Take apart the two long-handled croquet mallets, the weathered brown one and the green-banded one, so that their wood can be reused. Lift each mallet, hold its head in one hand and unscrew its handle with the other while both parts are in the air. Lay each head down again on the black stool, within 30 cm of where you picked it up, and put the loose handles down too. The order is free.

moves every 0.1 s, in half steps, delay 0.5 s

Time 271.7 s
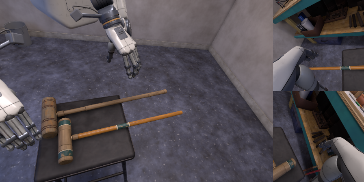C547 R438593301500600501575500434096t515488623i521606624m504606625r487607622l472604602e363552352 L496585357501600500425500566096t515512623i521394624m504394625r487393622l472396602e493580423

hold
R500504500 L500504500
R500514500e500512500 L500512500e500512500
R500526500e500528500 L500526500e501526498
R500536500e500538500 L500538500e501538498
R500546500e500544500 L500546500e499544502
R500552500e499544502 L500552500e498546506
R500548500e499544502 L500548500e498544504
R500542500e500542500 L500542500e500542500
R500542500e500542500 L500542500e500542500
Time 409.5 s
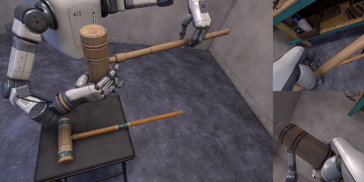C547 R484572340537466586586477454034t515527623i521593627m504559625r488574622l472603603e396617349 L556565382492599511449486585021t516471624i521435626m504435625r488436622l472439610e541548455

L506500502504500504500
L510500504510500506500
L513498503515500508500
L517498507515500508500
L522498511513500509500
L528500517509500505500
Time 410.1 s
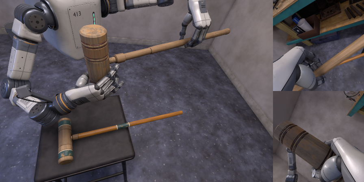C547 R484572340537466586586477454034t515527623i521593627m504559625r488574622l472603603e396617349 L557565382492599512449485585021t516471624i521435626m504435625r488436622l472439610e541547454

L531502522504500501500
R500500500499502501500 L530506529499498499500e503500524
R500504500497502503500 L527510532494500498500
R497512497493504507500 L520516534490500494500
R497522492490506515500 L512524535487500491500
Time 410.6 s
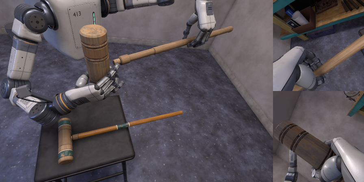C547 R484572340537466586586477454034t516527623i521593627m504559625r488574622l472603603e396617349 L561565384484596524450472582021t516471624i521435626m504435625r488436622l472439610e540545448

R495534488486510522500 L508526536487500491500
R494542486482514527500 L506524535487500491500
R494546486479516530500 L505522531488500492500
R494546486479514530500 L503518524491500495500
R495546485481514531500e457458486 L502510515494500498500
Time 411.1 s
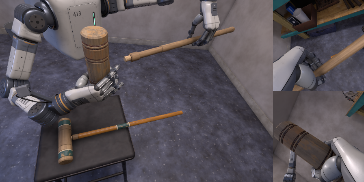C547 R484574340540469586586478453034t516527623i521593627m504559625r488574622l472603603e394616349 L568567391486597522450474583021t516471624i521435626m504435625r488436622l472439610e541547455

R495546485481514531500e459456485 L502504507
R496546486480514528500e464456487 L500500503
R496546486480514528500
R496546486480516528500
R495546488480514528500 L500498500499500499500
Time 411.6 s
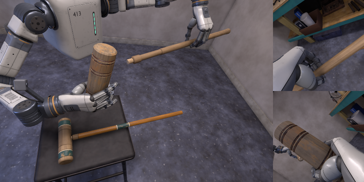C547 R483586336554494584583491445034t516527623i521593627m504559625r488574622l472603603e384609346 L570574400494599511448488585021t516471624i521435626m504435625r488436622l472439610e541554471

R496546486480514528500
R498546487479516530500
R498544490479516530500
R497540495482514529500
R495530503483512525500
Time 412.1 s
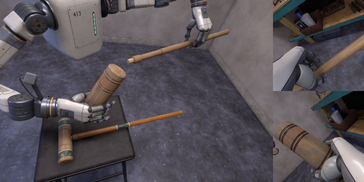C547 R483600332563525574576503435034t516527623i521593627m504559625r488574622l472603603e374597343 L570575401494599509448489585021t516471624i521435626m504435625r488436622l472439610e540555472

R494522510484512521500
R492520515486512522500
R491520516483514525500
R491520519480516528500
R490522520480518528500
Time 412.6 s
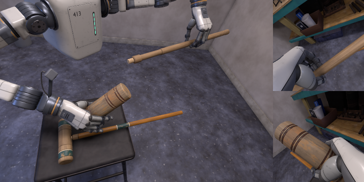C547 R482615328560554558564510424034t516527623i521593627m504559625r488574622l472603603e372576335 L570575400495599509448490585021t516471624i521435626m504435625r488436622l472439610e540555473

R491524522480516528500t500517496m500491496
R490524523480514528500
R490524523480514528500
R490524523480514528500
R492526525483514528500
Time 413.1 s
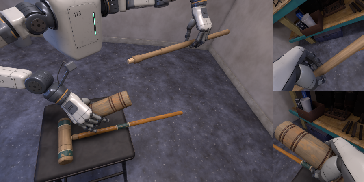C547 R479622332551575542553511416034t516527623i521593627m504559625r488574622l472603603e373579334 L570575401494599509448490585021t516471624i521435626m504435625r488436622l472439610e540555473

R490528526483514528500
R489532528484512524500
R486536531490508515500
R485542532495504509500
R484548534
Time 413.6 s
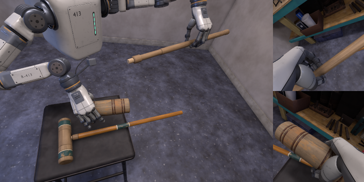C547 R476630338533592520538507408034t516527623i521593627m504558624r488574622l472603603e385598336 L570575400495599509448490585021t516471624i521435626m504435625r488436622l472439610e540555473

R484550534
R483548528
R484542521
R487538515
R489530509e486496504
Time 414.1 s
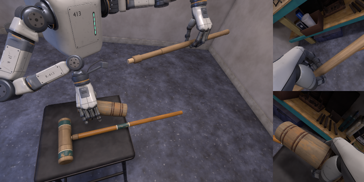C547 R472639345517598507528502404034t516527623i521593627m504558624r488574622l472603603e395610341 L570575400495599509448490585021t516471624i521435626m504435625r488436622l472439610e540555473

R492520506
R495510503
R497504503 Lt500470488i500519493
hold
hold
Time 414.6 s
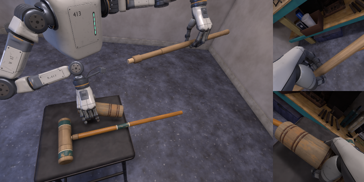C547 R468652352517598507528502404034t516527623i521593627m504558624r488574622l472603603e390612346 L570575400494599509448490585021t516471624i521435626m504435625r488436622l472439610e540555473

hold
R500498500
R500502500
R500506500
R500506500
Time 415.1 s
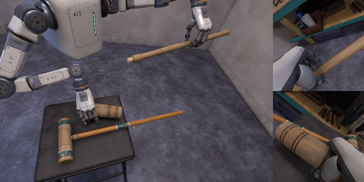C547 R467656353517598507528502404034t516527623i521593627m504558624r488574622l472603603e388612347 L570575400494599509448490585021t515471624i522435626m504435625r488436622l472439610e540555473

R500508500
R500508500
R500508500
R500508500
R500508500
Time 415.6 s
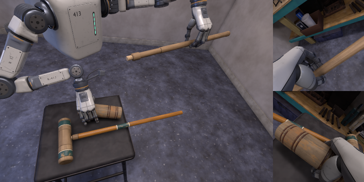C547 R467657353517598507528502404034t516527623i521593627m504558624r488574622l472603603e388612347 L570575400494599509448490585021t515471624i522435626m504435625r488435622l472439610e540555473

R500508500 Lt502470489i498518494m500509497
R499510499
R499496501
hold
hold
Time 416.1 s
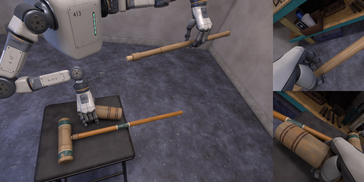C547 R467659353517598507528502404034t516527623i521593627m504558624r488574622l472603603e388612347 L570575400494599509448490585021t515471624i522435626m504435625r488435622l472439610e540555473

hold
hold
hold
R500500500t500509498i500497500m501496499
R500498500t499500500i501500500m500499500
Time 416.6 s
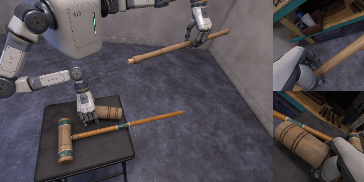C547 R467660353517598507528502404034t516527623i521593627m504558624r488574622l472603603e388612348 L570575400494599509448490585021t516472625i521435626m504435625r488436621l472439610e540555473

Rt500498500i500503500m500502500r500502500
R500496500t500496500i500502500m500503499r500505500
Rt500486501i499504500m500517500r500513500
Rt500475501i500509498m500535499r500516501l500501500
Rt500473500m501535498r500516500
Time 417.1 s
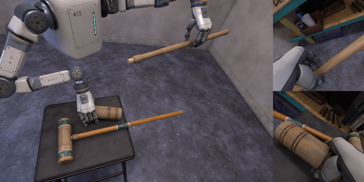C547 R467660353517598507528502404034t516527623i521592627m504559624r488574622l472603603e388612348 L570575401494599509448490585021t516472625i521435626m504435625r488436621l472439610e540555473

R500498500t500480499i500506498m501524498l500501500
Rt500496500m500505500
R500498500t500503501m500496502
Rt500506501i501500500
Ri500498500
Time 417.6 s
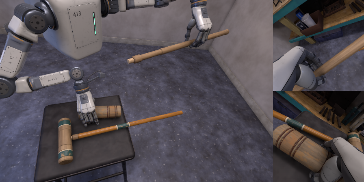C547 R467659353517598507528502404064t515511624i521599626m504578626r488586622l472603603e388612348 L570575400495599509448490585021t516472625i521435626m504435625r488436621l472439610e540555473

Ri500498500m500499500l500498501
Ri500497500l500496502
Ri500500499l500495503
Ri500501498l500497502 Lt500470488
R500498500
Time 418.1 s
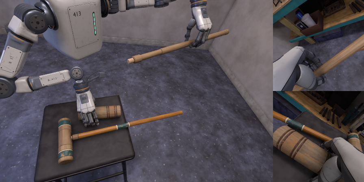C547 R467659353517598507528502404087t515497624i521602625m504596625r488595622l472603603e388612348 L570575401495599509448490585021t516472625i521435626m504435625r488436621l472439610e540555473

hold
Ri500499499
hold
hold
hold
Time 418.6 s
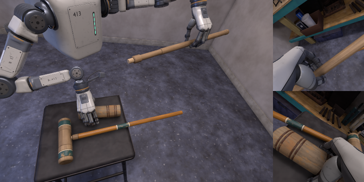C547 R467659353517598507528502404082t515499625i521595627m504595625r488595622l472597606e388612348 L570575401494599509448490585021t516472625i521435626m504435625r488436621l472439610e540555473

hold
Rt500494500i500506500m500506500r500506500l500506497
Ri500504501r500507500
Rt500495500i500504501m500505500
Ri500502500
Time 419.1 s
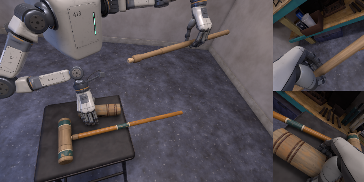C547 R467659353517598507528502404081t515499625i521595625m504595625r488595622l472595607e388612347 L570575401495599509448490585021t515472625i521435626m504435625r488436622l472439610e540555473

hold
R499496501
R500490503501500501500
R502476504507500501500
R507462504511500499500
R511448497517500502500
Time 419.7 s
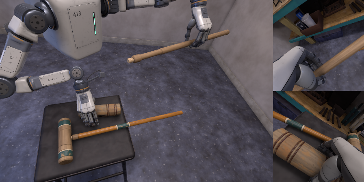C547 R467659353517598507528502404094t515492624i521601626m504601625r488602622l473598606e388612347 L570575401495599509448490585021t515472625i521435626m504435625r488436622l472439610e540555473

R516438491524500503500
R519432479527498500500
R521432468525496496500
R524432452521494489500e502458462
R529434437517492483500 L499500499
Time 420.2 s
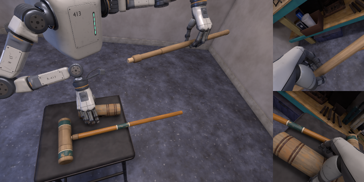C547 R467654354517598511528506404094t515493624i521602625m504601625r488602622l473599605e389612346 L570575401495599509448490585021t515472625i521435626m504435625r488436622l472439610e540555473

R526434432516488479500 L490508499
R522438436516488476500 L480520498499502499500
R512442447517488475500 L464542498497506500500
R502448459517486472500 L447560496497508500500
R495452466518486471500 L435572495496508499500
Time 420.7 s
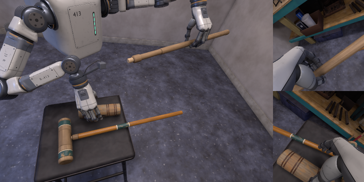C547 R473636347519593533531526408094t515492624i521602625m504601625r488602622l473599605e393606338 L570575401495599509448490585021t515472625i521435626m504435625r488436622l472439610e540555473

R493452469518488471500 L429576493496508499500
R493452469518486471500 L427580494496510499500
R493452469519486469500e497516513 L427580494494510500500
R494452471519486469500 L427580494494510500500
R494452471518486471500 L429578493496510499500
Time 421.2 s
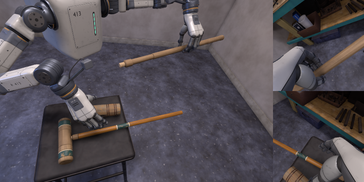C547 R478619332533580549548531418094t515492624i521602625m504601625r488602622l473599605e385595334 L563584400495600507451491587021t515472625i521435626m504435625r488436622l472439610e539559478

R494452471518486471500 L427578492496510499500
R494454471518486471500 L427578492496510499500t501470489m500509496
R495454472518486471500 L426570490496508499500
R495452472518486471500 L424560486496508499500e510522474
R495454472518486471500 L421544481496508499500e513528461
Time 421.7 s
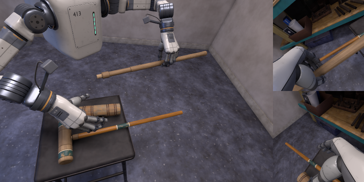C547 R477605324546559567566528430094t515492624i521602625m504601625r488602622l473599605e381596337 L543605398497600503459496591021t515472625i521435626m504435625r488436622l472439610e536565486

R495454472518486471500 L422532476497508500500
R495454472518486471500 L422526473497508500500
R498454472520486472500 L418522472496508499500
R497460476517488475500 L416522471496506499500
R497470482512492481500 L419522471497506500500
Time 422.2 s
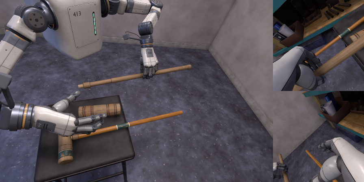C547 R476591316549533581580518444094t515492624i521602625m504601625r488602622l473599605e389600335 L523625395499600499467500594021t515472625i521435626m503436625r488436621l472439610e536572483

R499482489508494488500 L419522471497508500500
R501492496 L418522472497508497500e479550415
L422520473497506497500e473546419
R499500499 L428518476497506500500e468544431
L447514482497504500500e472532451
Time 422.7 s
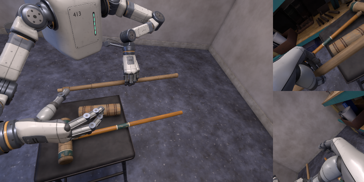C547 R474577309543506590590504456094t515492624i521602625m504601625r488602622l473599605e401600331 L501633387499600496474504596021t515472625i521436626m503436625r488436621l472439610e539584466

L465510488
L484504494500502500500
L496500499500502500500
L500498500
hold
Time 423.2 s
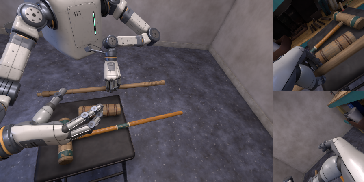C547 R474575308541500591591500459094t515492624i521602625m504601625r488602622l473599605e404599330 L480639380499600493480506598021t515472625i521436626m503436625r488436621l472439610e532598445

L500500500
L500506497499498499500
L498514496497494497500
L497526495496490496500
L497534492493488496500
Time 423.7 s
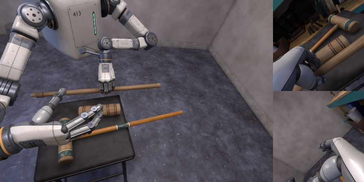C547 R474575307541500591591501459094t515492624i521602625m504601625r488602622l473599605e404599329 L475640378500600493481507598021t515472625i521436626m503436625r488436621l472439610e530601440

L497536492493490496500
L497538495496492496500
L498536496497494497500
L499534499e495508503
L500526500
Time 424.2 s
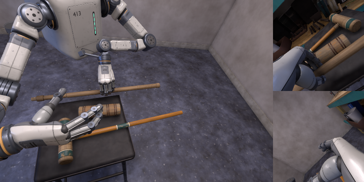C547 R474575307541501591591501459094t515492624i521602625m504601625r488602622l473599605e404599330 L475643377502600491477510597021t515472625i521436626m503436625r488436621l472439610e528604440

L500518500
hold
hold
hold
L500500500
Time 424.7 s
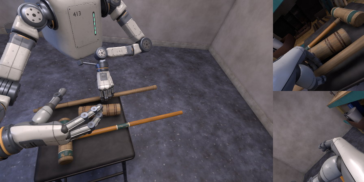C547 R474575307541501591591501459094t515492624i521602625m504601625r488602622l473599605e404599329 L474653375505599487471514595021t515472625i521436626m503436625r488436621l472439610e523609441

L500504500
L500508500
L500510500
L500510500
L501510501
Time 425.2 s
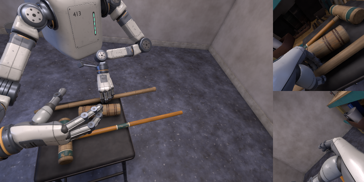C547 R474575307541501591591501459094t515492624i521602625m504601625r488602622l473599605e404599329 L474656375505599487471514595021t515472625i521436626m503436625r488436621l472439610e523609442

L501510501t500470488r500504499
L500510500
L500498500
L500498500
hold
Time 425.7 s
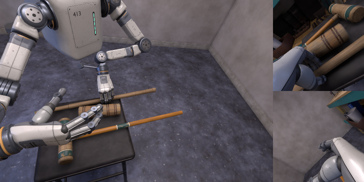C547 R474575307541501591591501459094t515492624i521602625m504601625r488602622l473599605e404599329 L474658375505599487471514595021t515472625i521436626m503436625r488436621l472439610e523610442

hold
hold
hold
Lt500474491i500516495m501507497
Lt500489497i500507498m500503499r500501500
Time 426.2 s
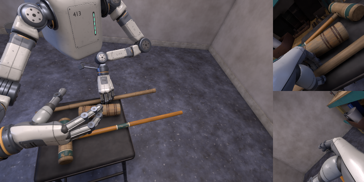C547 R474575307541500591591501459094t515492624i521602625m504601625r488602622l473599605e404599329 L475659376505599487471514595021t515472625i521436626m503436625r487436621l472439610e523610443

Lt500501500i500499500m500499500r500499500l500499500
Lt500503500i499497500m500497500r500497500l500497500
Lt500504500i500495500m500495500r500495500l500495500
Lt500513499i500486499m500486500r500487500l500484500
Lr500487500
Lt500508500i500491500l500487500
L500502500l500493499
hold
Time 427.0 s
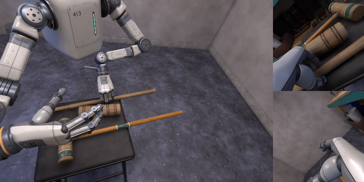C547 R474575307541500591591501459094t515492624i521602625m504601625r488602622l473599605e404599329 L475659375505599487471514595026t515475625i521433626m503434625r487434622l472437610e523610443

Lt500499500i500501500m501499501
Lm501500501
hold
L500500500t500499500
hold
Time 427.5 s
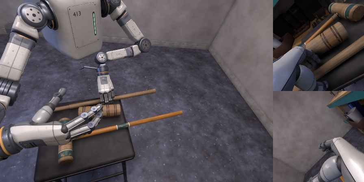C547 R474575307541501591591501459094t515492624i521602625m504601625r488602622l473599605e404599329 L474659375505599487471514595051t515487624i521420626m503421625r487420622l472419609e523610443

L500492500
L500480500
L501462499501500501500
L503448497
L501438493503500505500e511480478
L501436487506498508500e512476471
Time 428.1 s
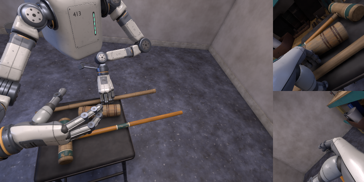C547 R474575307541500591591501459094t515492624i521602625m504601625r488602622l473599605e404599329 L474659376505599487471514595050t515486624i521421626m504421626r487420622l472418609e523610443

L500446470506498508500e505480461
L496462451505498507500e494486452
L493478430505498507500e485488444
L489490416503498505500
L489496410503500505500
